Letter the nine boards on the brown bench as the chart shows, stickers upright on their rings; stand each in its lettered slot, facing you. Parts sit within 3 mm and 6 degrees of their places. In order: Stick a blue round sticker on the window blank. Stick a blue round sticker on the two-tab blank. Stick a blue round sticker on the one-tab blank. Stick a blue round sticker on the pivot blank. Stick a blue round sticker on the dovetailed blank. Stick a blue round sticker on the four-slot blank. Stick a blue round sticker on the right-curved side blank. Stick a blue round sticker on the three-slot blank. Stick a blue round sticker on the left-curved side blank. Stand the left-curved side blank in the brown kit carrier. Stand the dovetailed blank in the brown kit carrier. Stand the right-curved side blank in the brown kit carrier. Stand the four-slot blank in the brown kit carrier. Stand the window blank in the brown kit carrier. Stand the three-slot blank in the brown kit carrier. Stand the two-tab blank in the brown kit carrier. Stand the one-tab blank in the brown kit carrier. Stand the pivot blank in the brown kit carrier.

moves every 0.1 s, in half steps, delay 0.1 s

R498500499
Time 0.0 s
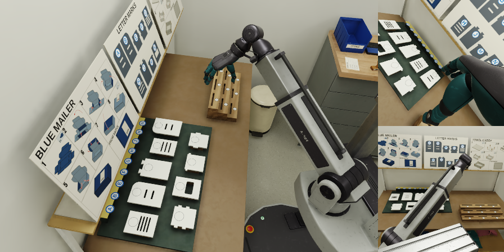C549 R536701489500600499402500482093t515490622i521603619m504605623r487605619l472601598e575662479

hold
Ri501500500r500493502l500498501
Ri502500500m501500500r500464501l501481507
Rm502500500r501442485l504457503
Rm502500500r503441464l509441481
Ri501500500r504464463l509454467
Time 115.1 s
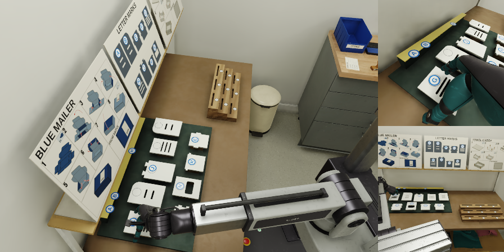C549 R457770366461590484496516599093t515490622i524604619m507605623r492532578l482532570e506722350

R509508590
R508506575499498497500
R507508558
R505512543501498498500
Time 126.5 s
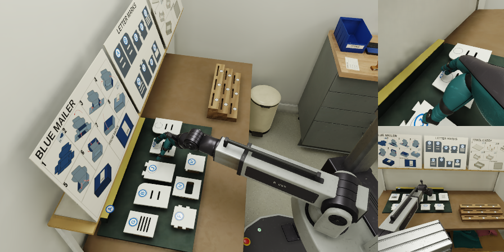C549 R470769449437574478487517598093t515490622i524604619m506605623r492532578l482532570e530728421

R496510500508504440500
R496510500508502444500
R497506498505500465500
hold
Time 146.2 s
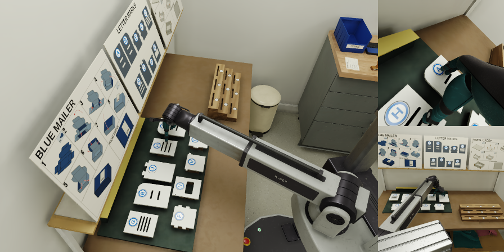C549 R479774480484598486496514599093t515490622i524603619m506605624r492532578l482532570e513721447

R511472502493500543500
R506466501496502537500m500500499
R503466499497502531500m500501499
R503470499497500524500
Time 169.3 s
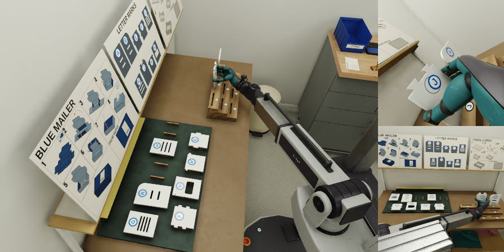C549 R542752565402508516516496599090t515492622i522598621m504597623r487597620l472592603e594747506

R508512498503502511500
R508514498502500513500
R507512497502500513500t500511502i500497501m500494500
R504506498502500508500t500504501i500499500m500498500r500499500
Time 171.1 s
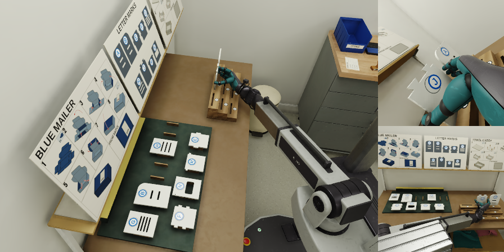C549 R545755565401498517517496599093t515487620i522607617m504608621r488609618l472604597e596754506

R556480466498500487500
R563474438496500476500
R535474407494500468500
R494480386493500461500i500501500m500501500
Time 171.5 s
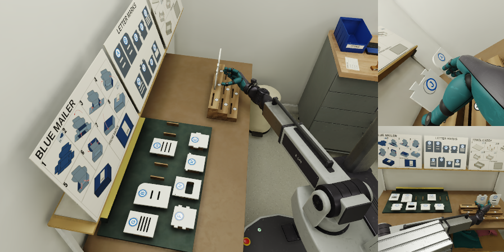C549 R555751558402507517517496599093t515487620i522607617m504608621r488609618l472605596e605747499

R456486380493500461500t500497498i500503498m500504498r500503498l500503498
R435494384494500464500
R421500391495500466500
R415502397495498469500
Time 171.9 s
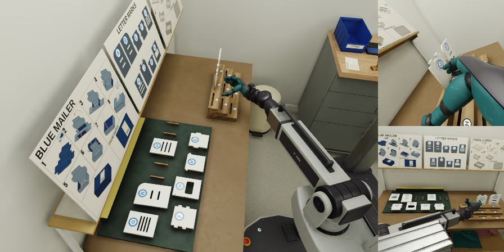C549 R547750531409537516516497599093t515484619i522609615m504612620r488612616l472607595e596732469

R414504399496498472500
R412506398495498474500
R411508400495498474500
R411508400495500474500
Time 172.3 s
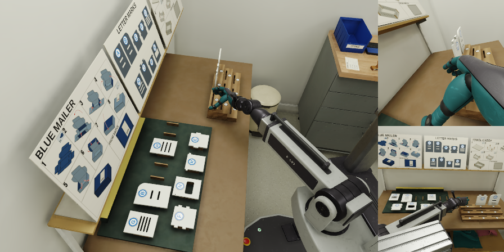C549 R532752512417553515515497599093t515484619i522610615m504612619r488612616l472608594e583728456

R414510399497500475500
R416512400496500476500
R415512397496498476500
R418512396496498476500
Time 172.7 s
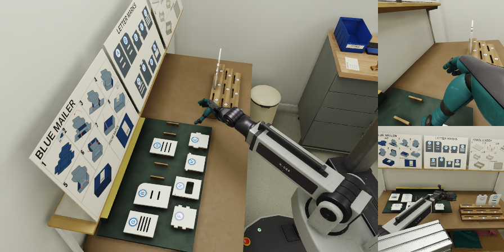C549 R514754490428568513515497599093t515484619i522610615m504612619r488612616l472608594e565723438

R420514393496498476500
R423514392493498477500
R424514391493500477500
R426514390496500476500
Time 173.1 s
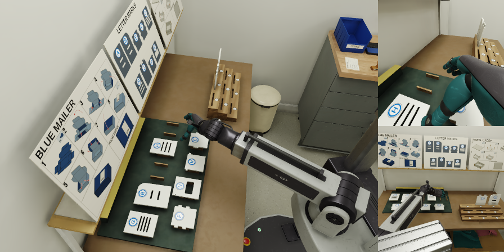C549 R498757468441580511515497599093t515484619i522610615m504612619r488612616l472608594e547721421

R429516389496498476500
R433518387494498475500
R435520384492498474500
R438520383492498474500
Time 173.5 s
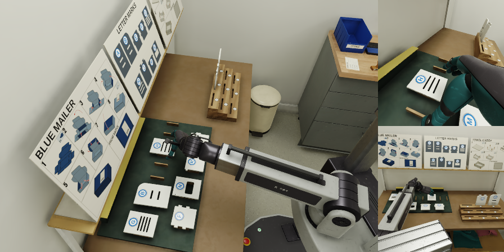C549 R482761440458590509515497599093t515484619i522610615m504612619r488612616l472608594e524719398

R441520385492498474500
R446522388493498473500
R453524399492498474500
R461524411494500475500
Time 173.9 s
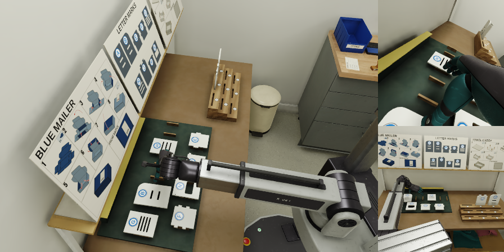C549 R472765419474596506515498599093t515484619i522610615m504612619r488612616l472608594e510719384

R469524428493500477500
R475522441492498479500
R482524456494498480500
R488528469495500478500
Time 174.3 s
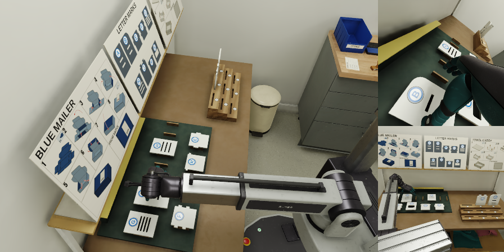C549 R466770402490599503514499599093t515484619i522610615m504612619r488612616l472608594e496720372

R491522483496500484500
hold
hold
hold
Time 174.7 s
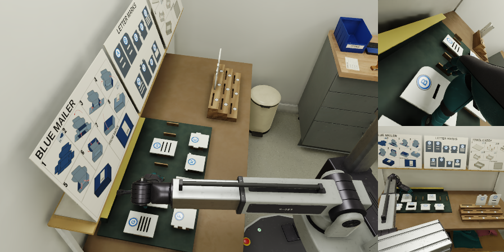C549 R465774397501600500514499599093t515484619i522610615m504612619r488612616l472608594e489723369

hold
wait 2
R501502503
hold
hold
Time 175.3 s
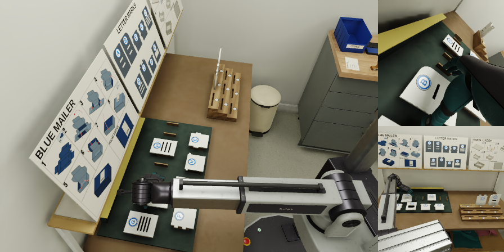C549 R465774398501600500514500599093t515484619i522610615m504612619r488612616l472608594e489723369

hold
R501514503
R501526505t500501501i500501500m500497501r500498501l500494504
R501528503t500505503i500497502m500494503r500495503l500492505
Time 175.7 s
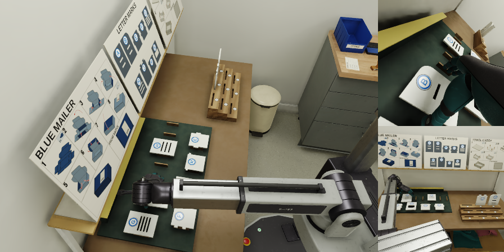C549 R465777398501600500514500599093t515484619i522610615m504611620r488612616l472606595e490726370

R500522500t500509503i500493504m500491503r500491503
R500512500t500510502i500491504m500495502r500493503
R499506502t500502501i500496502m500496501r500497501
Rt500494498i500502499m500495500r500498500
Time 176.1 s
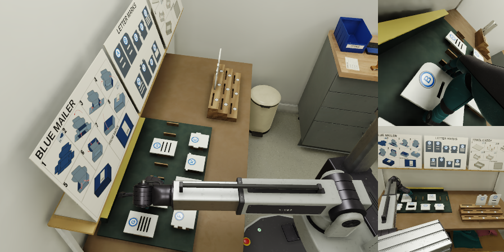C549 R466780398501600500514500599093t515491621i522604619m504604623r488604619l472600599e490728370

Rt500501500i499500500m500497501r500499500l500498501
Rt500509501i499496501m500497501r500498501
Rt500515503i500493502m500497501r500497501
Rt499511502m500494501r500497501
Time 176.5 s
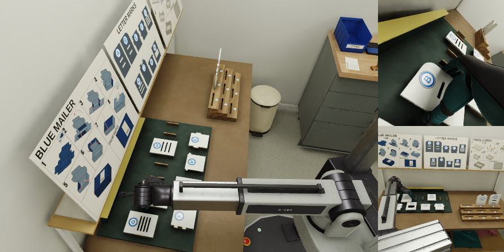C549 R466780398501600500514500599093t516491621i521603619m504603623r488603620l472598600e490728370

Rt499514502i500490503m500489500l500498501
Rl500497502
R501496503501500503500i500491503
R504480521501500510500i500492502
R510464546505500519500
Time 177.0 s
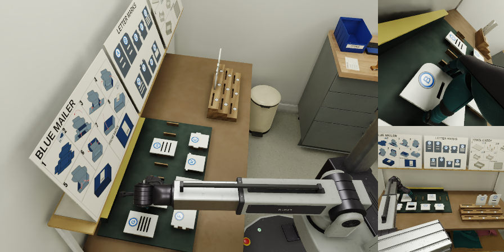C549 R466778400497600500514500599093t516491622i521602620m503601623r488602620l471595602e492727371

R518458579506500529500
R527460603507500535500
R536462618508500537500
R541468621509502538500
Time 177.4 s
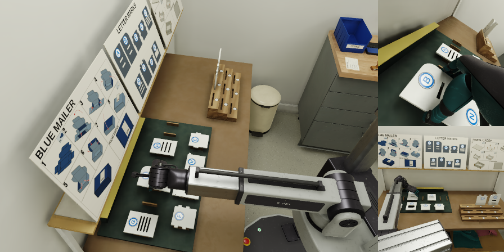C549 R469770417477597504514499599093t516491622i521601620m503600623r488602620l471595602e502723382

R549472621511502537500
R554472619509500536500t498516503i500494502m501492501r500499500
R560472618509500536500
R564474614510502534500
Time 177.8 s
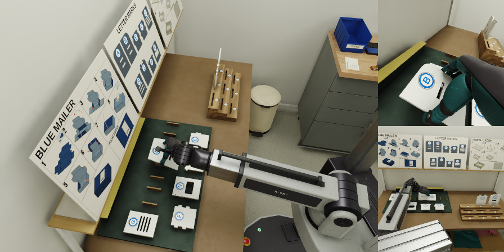C549 R479764443452587509515498599093t515490622i521601620m504600623r488602620l471595602e523722401

R567474610510502534500
R569474610508502533500
R572474609506502532500t501516502r500498501
R573474607507502530500
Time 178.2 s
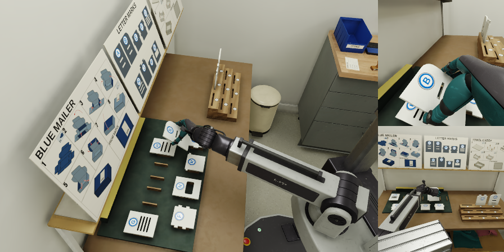C549 R493757467432573514516496599093t514490622i521601620m504600623r488602620l471595602e544724418

R573472607507502530500
R573472607508502528500
R573472607507502527500
R572472605506502525500
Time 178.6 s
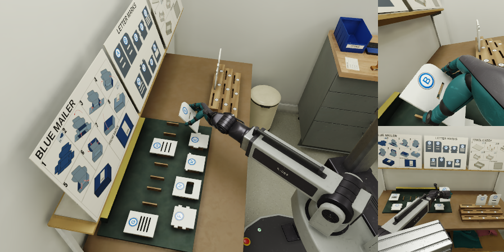C549 R510750493417553517517496598093t515490622i521601620m504600623r488602620l471595602e566727439

R569474602507502523500
R564478599505502522500
R558480593505502519500
R553484586504502516500
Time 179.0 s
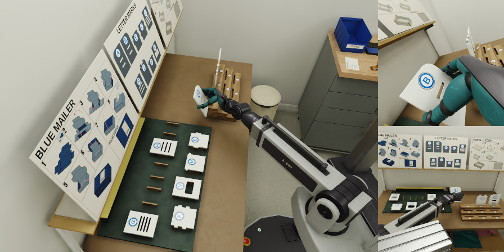C549 R522745512410540518518495598093t515490622i521601620m504600623r488602620l471595602e575728452

R546488575505502515500t502516502i499495501r500499500
R536492564503500514500
R529498553501500510500
R522504544502502508500
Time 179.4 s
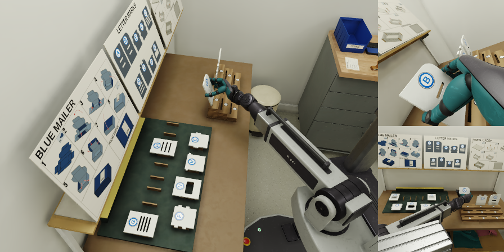C549 R531742528407530519518495598093t516490622i521601620m504600623r488602620l471595602e584730467

R514512532t499515503
R510516522501500503500
R505510510501500503500
R501504503
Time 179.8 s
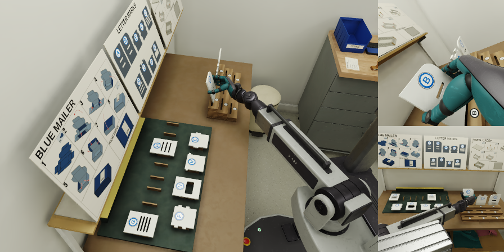C549 R534745535406526520519495598093t516490622i521601620m504600623r488602620l471595602e587733474

hold
hold
Rt498516502
hold
R498498496
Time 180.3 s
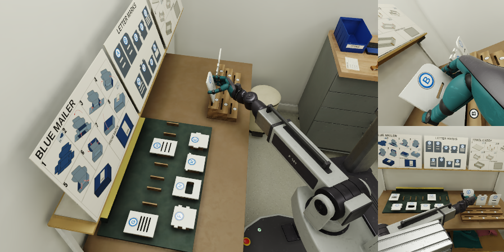C549 R534745535406526520519495598093t515490622i521601620m504600623r488602620l471595602e587734475

hold
R498498496
Rt501515502r500498501
hold
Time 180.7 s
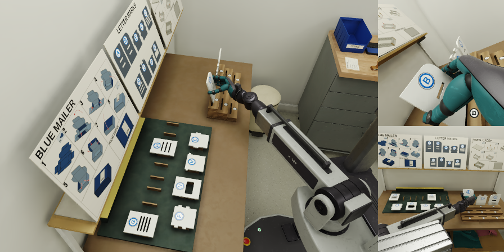C549 R534745534406526520519495598093t514490622i521601620m504600623r488602620l471595602e587734474

hold
R498506499501500503500
R498514499501500505500
R499516497503502507500
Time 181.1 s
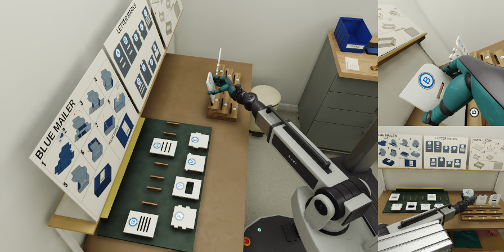C549 R534746534405524520519495598093t515490622i521601620m504600623r488602620l471595602e587735474

R499516497503502507500
R497516498503502507500
R493512496503500507500
R494506491502500504500
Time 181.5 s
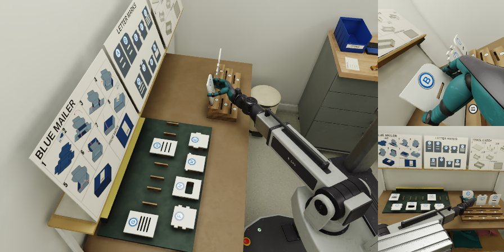C549 R534749534404518522521493598093t515490622i521601620m504600623r488602620l471595602e587741474

R496502491501500503500
R499500495498498503500
R497502501495496501500
R498504503492496502500
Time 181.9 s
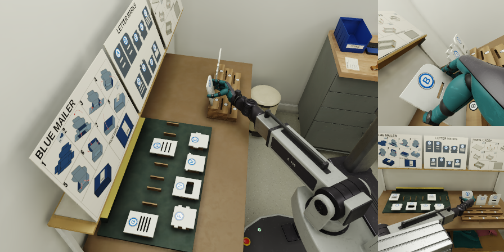C549 R534750533404517521520494598093t514490622i521601620m504601623r488602620l471595602e587742473

R501504503492496505500
R509508501496498514500
R515510498499500521500
R513506498501500514500
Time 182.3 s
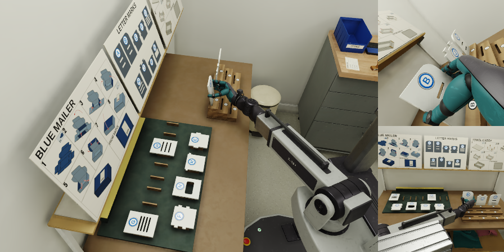C549 R535751534402511518518499598093t515490622i521601620m504601623r488602620l471595602e588744475

hold
hold
hold
R504504498501500510500
R508512498501500517500
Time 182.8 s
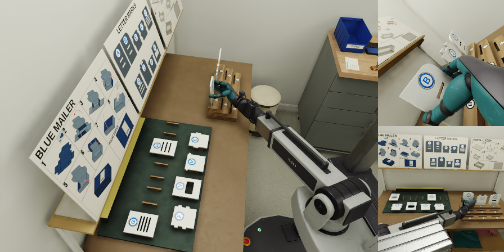C549 R536752534402506518518500598093t515490622i521601620m504600623r488602620l471595602e590747475

R508516498502500515500
R508512498503500514500t501511502i500497501m500493501r500499500
R505508499t500504501i500499500m500498500
R501504498t499500500i500501500m500501500r500501500
